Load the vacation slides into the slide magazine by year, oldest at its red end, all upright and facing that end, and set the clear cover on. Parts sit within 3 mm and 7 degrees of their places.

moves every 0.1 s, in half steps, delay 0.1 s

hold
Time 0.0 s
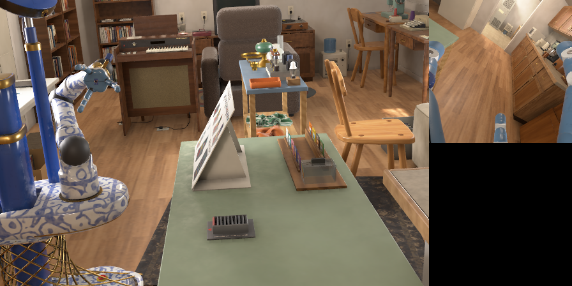C519 R395599688504507400401491495142t500418647i571541647m429541647e337631797

Re510506506
Re526518516
Re531522519
hold
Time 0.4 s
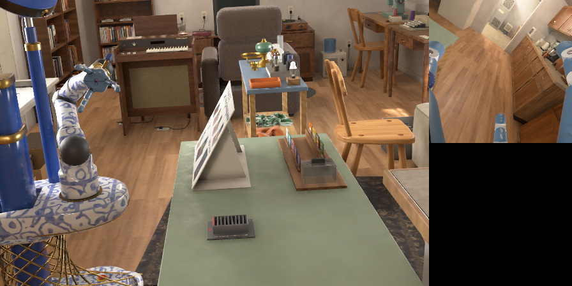C519 R395599688504507400401491496142t500418647i571541647m429541647e340633798

hold
hold
B502500500
B508501500
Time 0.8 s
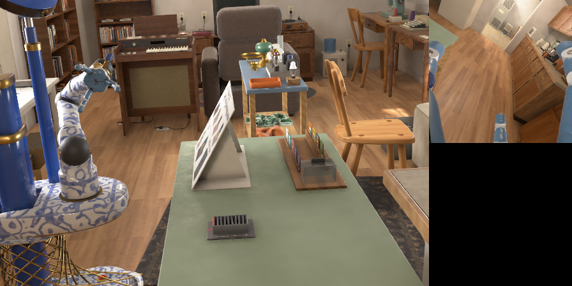C519 R395599688504507400401491495142t500418647i571541647m429541647e342635800

B517502500
B527503500
B535504500
B541505500
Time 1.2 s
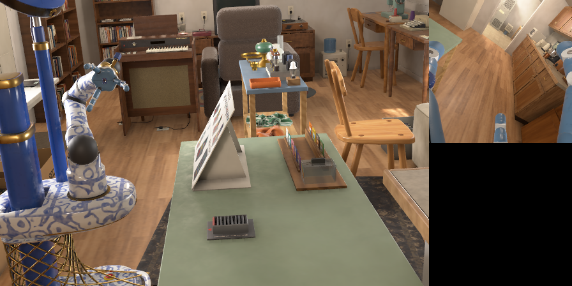C519 R406599690504507400401491495142t500418647i571541647m429541647e353635802

B546506500
B547506500
B546505500
B542505500
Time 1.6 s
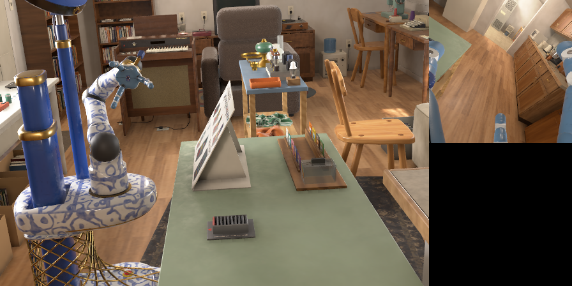C519 R423599694504507400401491495142t500418647i571541647m429541647e368635805

B536504500
B529503500
B519502500
B509501500
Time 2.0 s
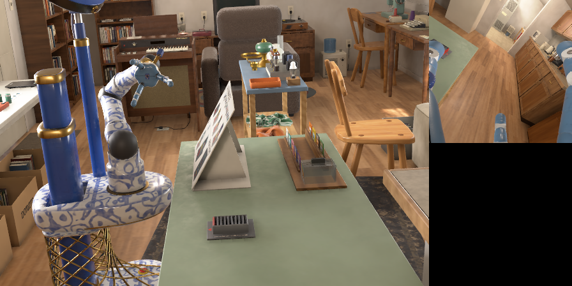C519 R438599697504507400401491496142t500418647i571541647m429541647e384635809

hold
hold
hold
hold
R503498500499500502500
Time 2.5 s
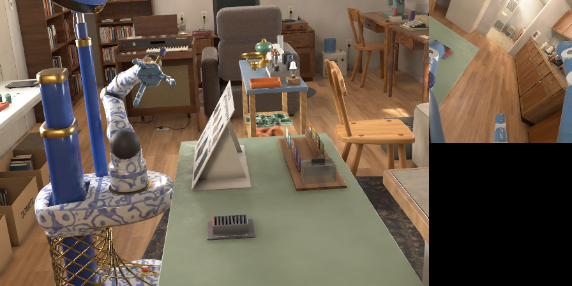C519 R439599698504507400401491495142t500418647i571541647m429541647e386635809

R510492498498498509500
R524482494497494516500
R539472491492488525500
R556466492489484535500
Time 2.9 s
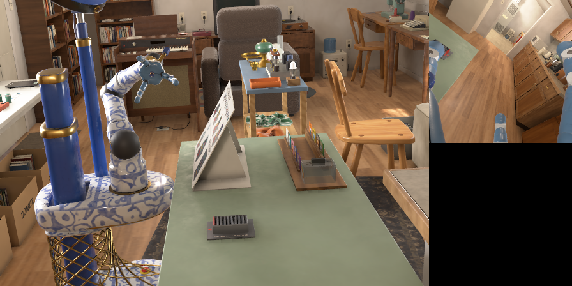C519 R444595696508504400403478491142t500418647i571541647m429541647e387630807

R573460491487482544500
R590454489483476548500
R607454491479470556500
R623454497474466562500
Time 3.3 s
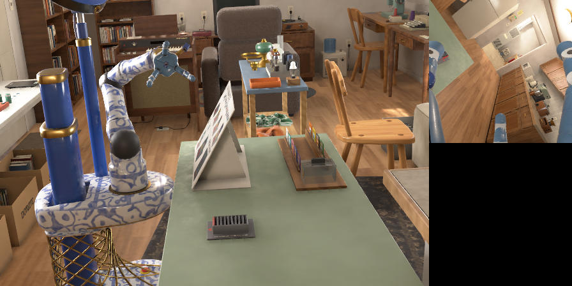C519 R461586694521500402417448482142t500418647i571541647m429541647e388619803

R641458501472460565500
R653464508467454567500
R663470517460448566500
R669478530456444562500
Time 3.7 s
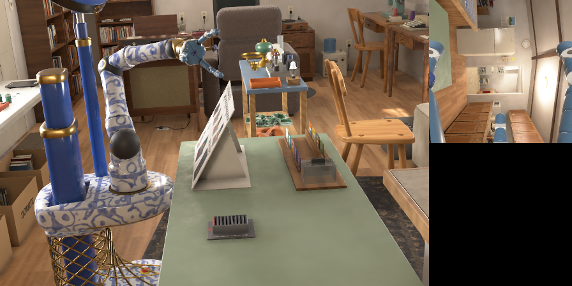C519 R494578695550498413460411479142t500418647i571541647m429541647e392601789

R644478537466446547500
R572468526502462513500
R519466511538476493500
R510484506553482493500
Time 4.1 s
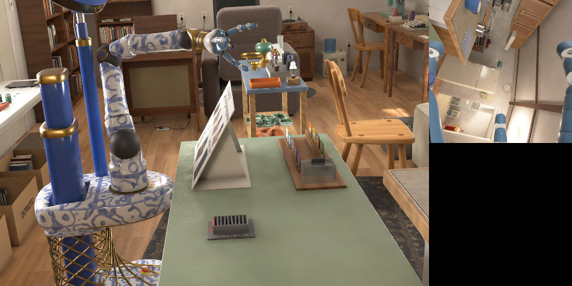C519 R518572702575505434489403480142t500418647i571541647m429541647e396586768

R524510512554482501500
R535526527552480510500
R542538540548478517500e529482422
R546546557544474522500e540486431
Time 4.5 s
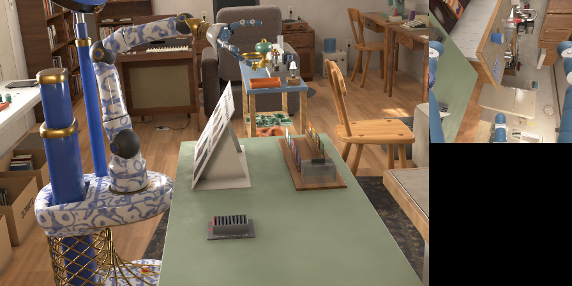C519 R526577708583535455499422438142t500418647i571541647m429541647e397579744

R546548573540472524500e546490445
R543546583535470524500e550494459
R536544591530470523500e552496473
R529538595526470522500e550500482
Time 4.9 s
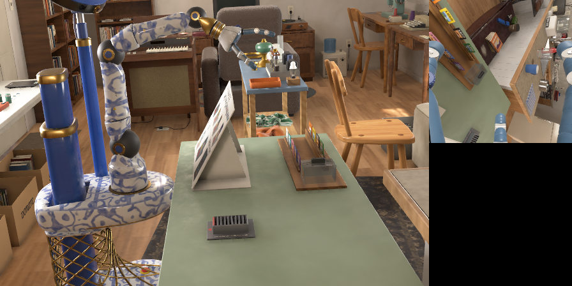C519 R535588727580558486527444422142t500418647i571541647m429541647e408578734

R521532590520472520500
R514528583517474517500
R511522574514476514500
R505516562511480512500
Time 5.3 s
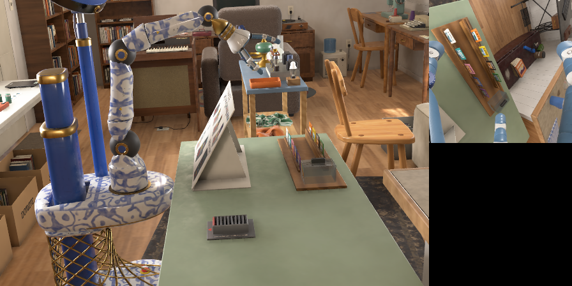C519 R539595746572568510549459423142t500418647i571541647m429541647e417578733

R503512547509486508500
R501506527505490504500
R500502513
hold
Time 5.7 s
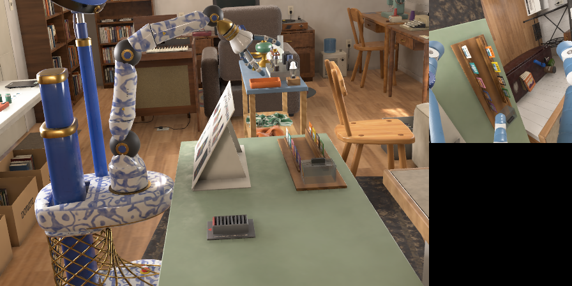C519 R539596753568571518556464425142t500418647i571541647m429541647e420579733

hold
hold
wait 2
R500492500e500490500
R500476500e500476500
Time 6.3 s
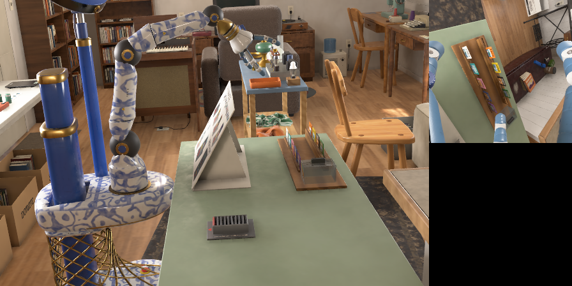C519 R539596754569571518556464425142t500418647i571541647m429541647e420579733

R500460500e503464500
R500450500e504460501
R500450500e504460501
R500460500e501460498
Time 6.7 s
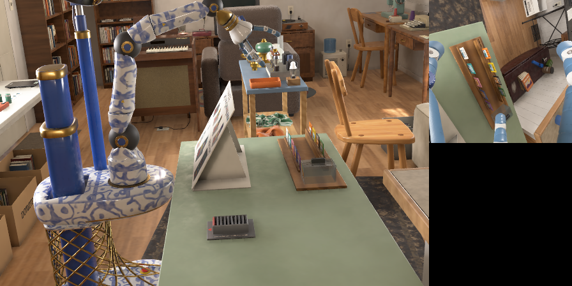C519 R539587754569571518556464425142t500418647i571541647m429541647e421572733

R501462498e500460500
R498462499e500460500
R499462502e500460500
R501470498e497460500
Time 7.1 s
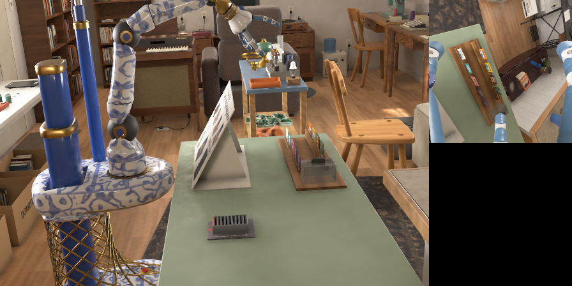C519 R539578754569571518556464425142t500418647i571541647m429541647e421563733

R500488500e497474500
hold
hold
hold
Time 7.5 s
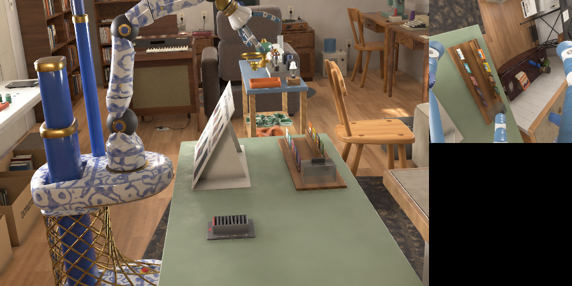C519 R539575754569571518556464425142t500418647i571541647m429541647e420557733

R500498500
hold
B503492500
B508480500
R504500493502500501500 B511473500
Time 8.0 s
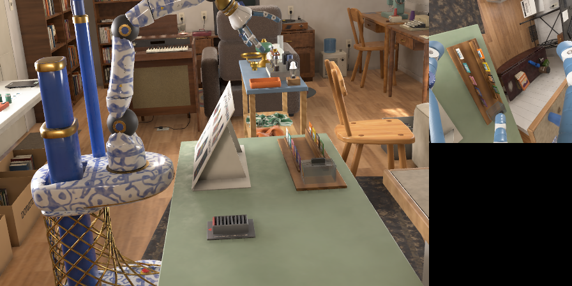C519 R540575752569571518556464426142t500418647i571541647m429541647e421557732

B510477500
B506488500
hold
hold
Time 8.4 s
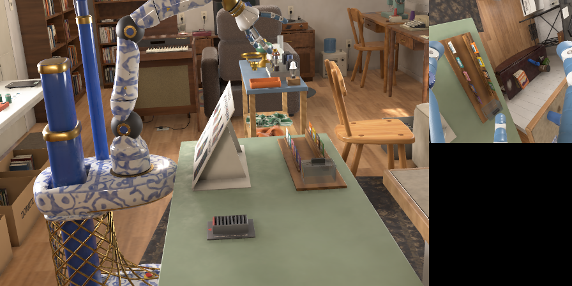C519 R545575743568571518556465425142t500418647i571541647m429541647e426557723

hold
hold
hold
R510512498t500502500i498499500m502499500
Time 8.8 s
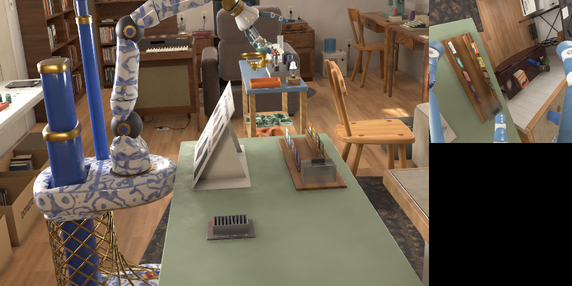C519 R545575744568571518556465425142t500418647i571541647m429541647e426557723

R519528495t500508500i493496500m507496500
R529546493t500512500i490494500m510494500
R539558491500502500500t500511500i490495500m510494500
R546566489500504500500t500508500i491495500m509495500
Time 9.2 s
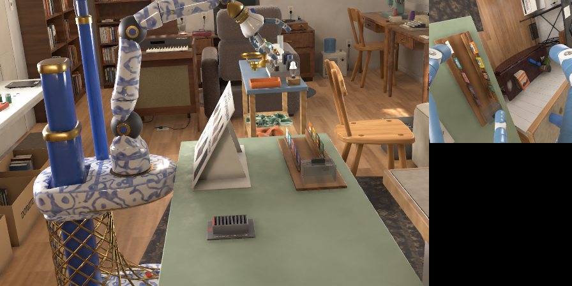C519 R550583742568571518556465425127t500428647i562536647m438536647e428558723

R549572489500506503500t500506500i491495500m509495500
R549572489500508503500t500505500i491494500m509495500
R549572489500512503500t500505500i491494500m509495500
R547576490499514504500t500507500i491494500m509494500
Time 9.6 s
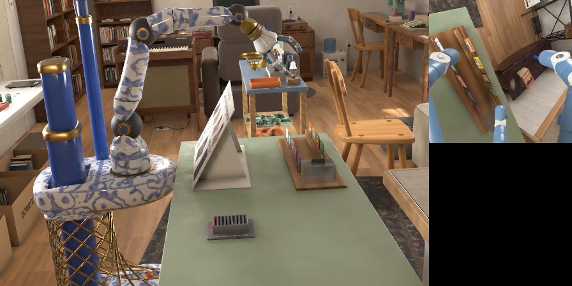C519 R562601739567573514552466421103t500437647i550529647m450529647e439561723

R545578490497514503500t500508500i490495500m510494500
R539578491499514504500t500508500i490495500m510494500
R533580491499514504500t500508500i495498500m505498500
R528584495499512504500t500508500i496497500m505498500
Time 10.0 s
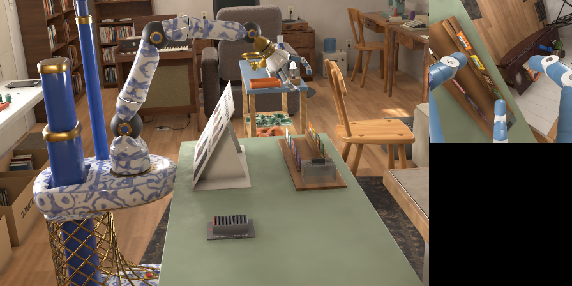C519 R570616737566575507546467417081t500446647i540523647m460523647e447564724

R522586495499512502500t500508500i496498500m504498500
R519586495499510502500t500501500i499499500m501499500
R519584495t500509499i486492497m513492497
R517572496500502500500t500502500i499499500m501499500
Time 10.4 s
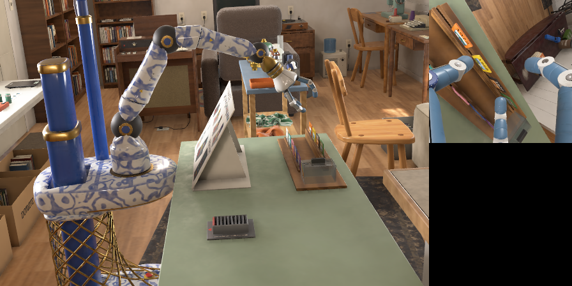C519 R576638736564577501540468414068t500454647i535520647m465520647e458569727

R511558496t500502500i499500500m501500500
R507544498t500501500i505503501m495503501
R507530498
R503514500
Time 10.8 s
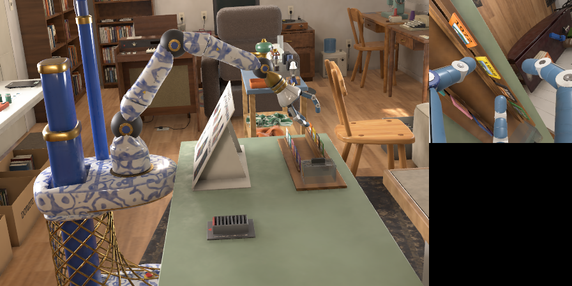C519 R578648735564577501540468414065t500457647i534520647m466520647e462572727

hold
hold
hold
R514514499
R528526498
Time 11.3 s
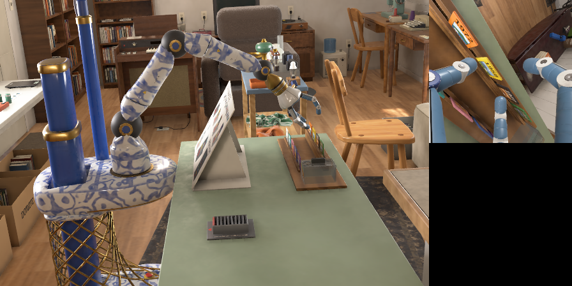C519 R578649735564577501539468414066t500458647i535521647m465521647e462572727

R533528499
R524524499
R516520500
R513514500
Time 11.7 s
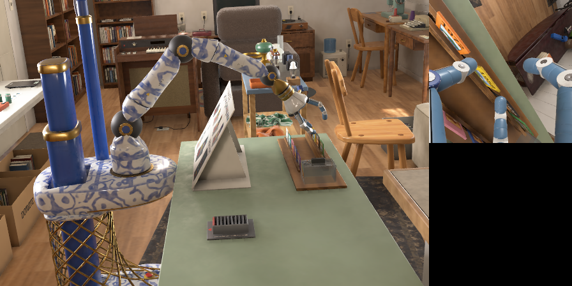C519 R584655735564577501540468414066t500458647i535521647m465521647e469577727

R507508501
hold
hold
hold
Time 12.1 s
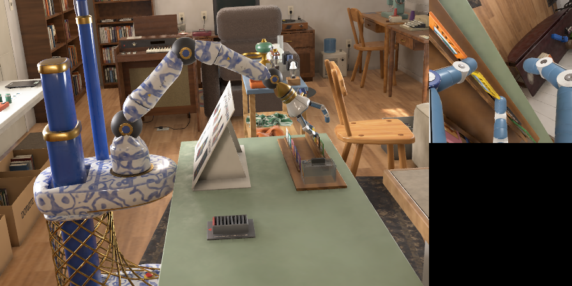C519 R586657735564577501539468414066t500458647i535521647m465521647e471579728

Rt500503500i497498500m503498500
Rt500504499i495497499m505497499
Rt500515496i481489494m519489494
Rt500501500i498499500m502499500
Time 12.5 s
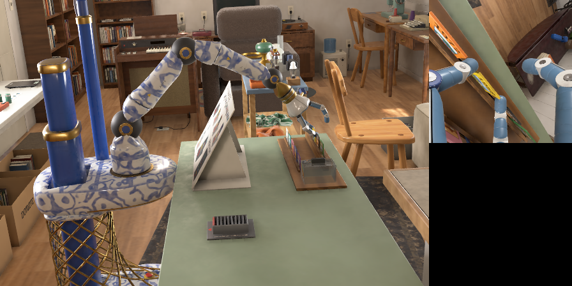C519 R586657735564577501539468414061t500461646i533519647m467519647e471579728

R500496500t500510498i490494497m511492497
R500482500t500511498i493496498m511490496
R497466495t500508498i496497498m507492497
R483460473503500503500t500507499i501500501m505492498
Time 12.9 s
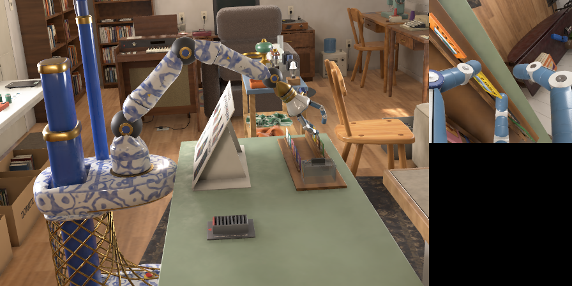C519 R586655735564577501539468414046t500464646i521512643m472519646e470578728

R467462449503500505500t500505499i505502502m502492499
R457472427505498509500t500503500i505503503m500493500
R453486413507498514500i505503502m500494500
R452494405507498514500t500502500m500496500
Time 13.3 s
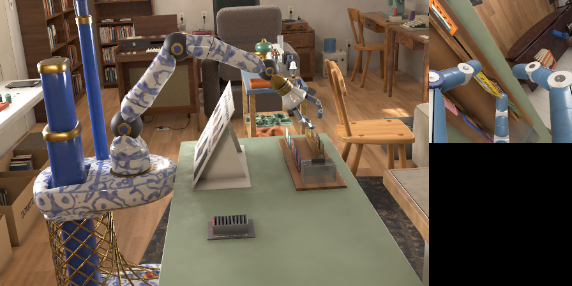C519 R579648725562579503541471413049t500464646i523513645m471519646e464573720

R451498403507496514500i503502500
R452500402507496514500m501498499
R455502402507496514500t500502499i502501500e481500442
R455500402507494514500
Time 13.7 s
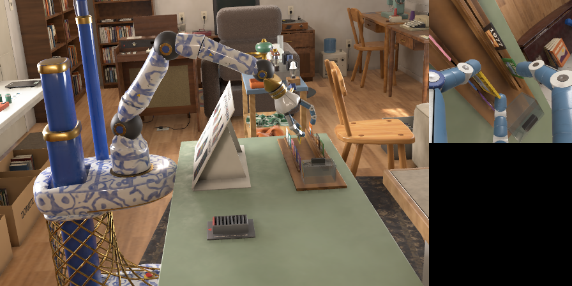C519 R568647704554584508545480413053t500463647i527515646m469518647e458570708

R455498402505494512500m502498500
R455498402502494513500i501501501
R453498403501494511500
R454500406501496508500t500501500
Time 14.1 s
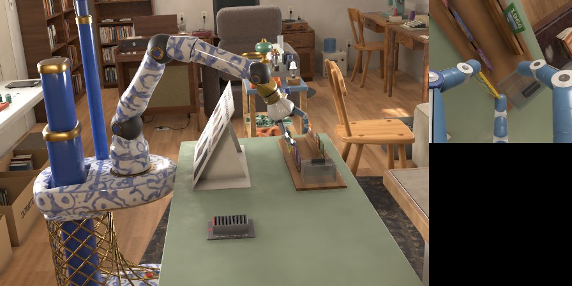C519 R556647680544589514551488415055t500463646i529516646m469518647e453572695

R451500406502496507500
R451500406499496504500
R448500407
R445498410496500499500
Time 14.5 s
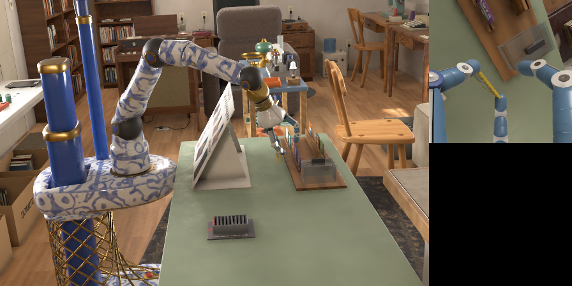C519 R546647662541590516554490416055t500463647i529517647m469518647e450573689

R441500411493500496500
R439500414492500494500
R437500413491502492500
R437500416489504491500
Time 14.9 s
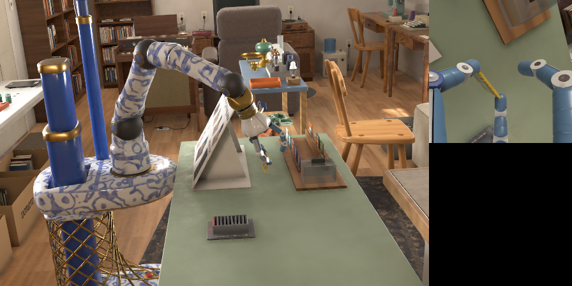C519 R533647642543589512554485417055t500463647i529517647m469518647e443572683

R436500417488504487500
R433500418486504483500e447494482
R432500416486506483500
R430500418486506483500
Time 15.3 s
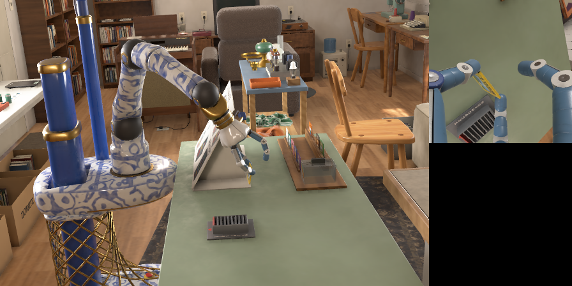C519 R519647623552585503549472418055t500463647i529517647m469518647e434571679

R431502421486506483500
R430506418487506481500
R435508422489506485500
R446510436492504491500
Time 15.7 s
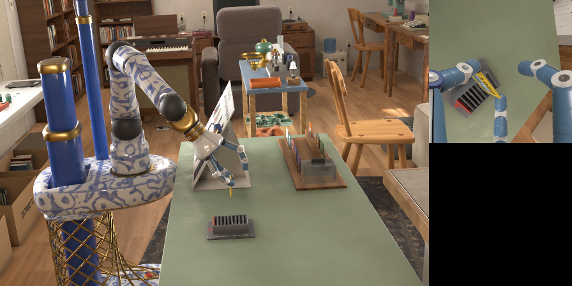C519 R503647605563577492541457419055t500463647i529517647m469518647e423572675

R459510450497502495500
R470510461
R478508474498500499500
R490504487
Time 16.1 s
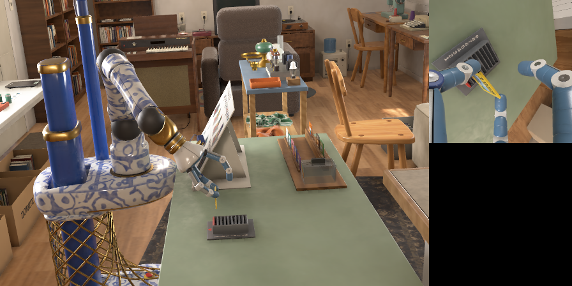C519 R494649593567573488537453420055t500463647i529517647m469518647e418576669

hold
R500500500
hold
R499502502
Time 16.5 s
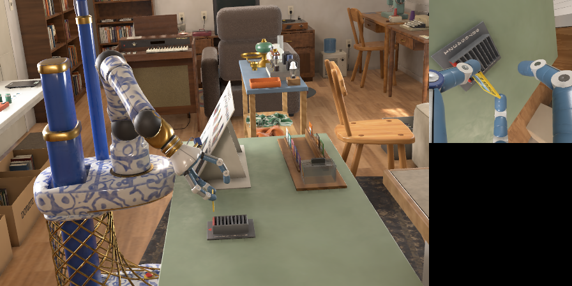C519 R492650591567573488537452420055t500463647i529517647m469518647e417577668

R503514505
R505528509501500498500
R502532507
R500528503
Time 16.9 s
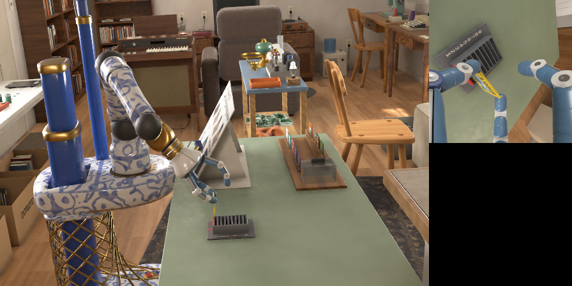C519 R493653592568573488537452420055t500463647i529517647m469518647e417577667

R502522501
R500518500
R499512502
R499508504503500500500
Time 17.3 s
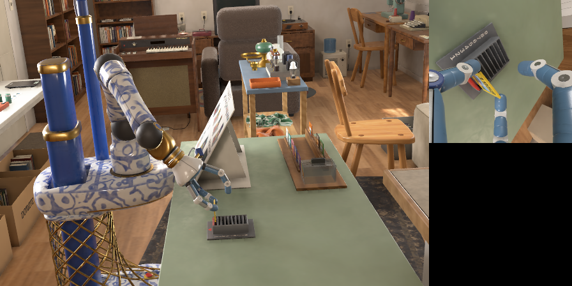C519 R493659593568573488537452420055t500463647i529517647m469518647e416579665

R502508501507500501500
R501512496509500502500
R501516490513500500500
R499520489518500500500
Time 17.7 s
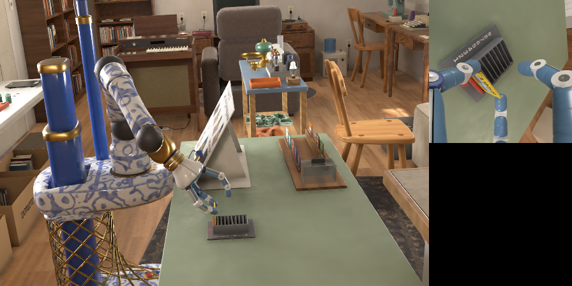C519 R493661593567573491537456418055t500463647i529517647m469519647e417581663

R501520490516500500500
R502518494510500501500m501498499
R500510497
hold
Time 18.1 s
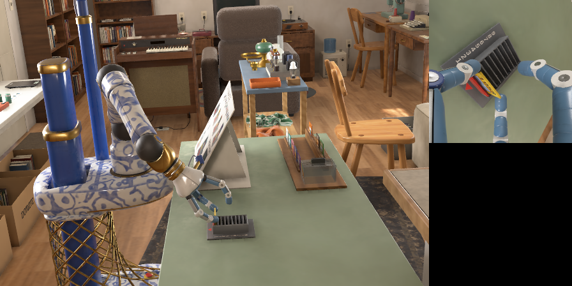C519 R493665591567574499537465414055t500463647i529517647m469518647e419586658

hold
Rt500501500m501499500
hold
Rt500499500m499500500
Ri501501500m499501500
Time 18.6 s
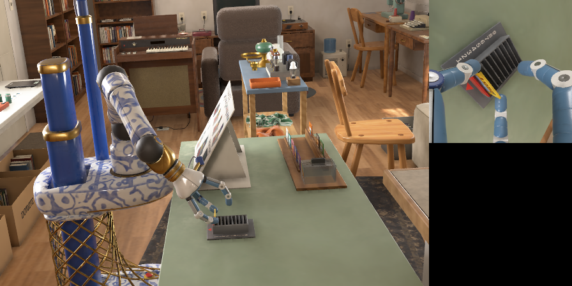C519 R493666591567574500537466414055t500463647i529517647m469519647e419587658

Rt500498500i502501500m498501500
Rt500497500i503502500m497501500
Rt500496500i504502500m497502500
Rt500498500i505503500
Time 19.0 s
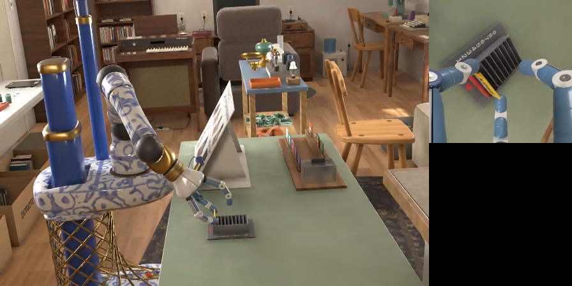C519 R493666591567574500537466414059t500461647i531518647m467520647e419587658

Rm498501500
hold
R500496500
R500482500
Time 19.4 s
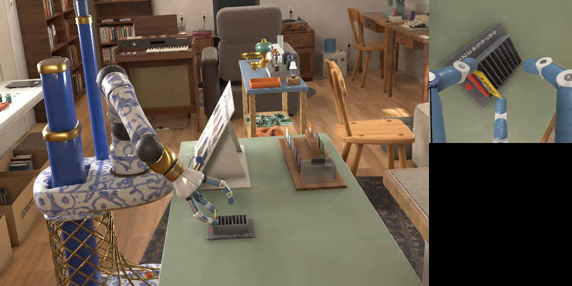C519 R493666591567574500537466414066t500459647i535520647m465521647e419587658

R502466504
R518458523502500501500
R538456545503500505500
R554468566505500509500
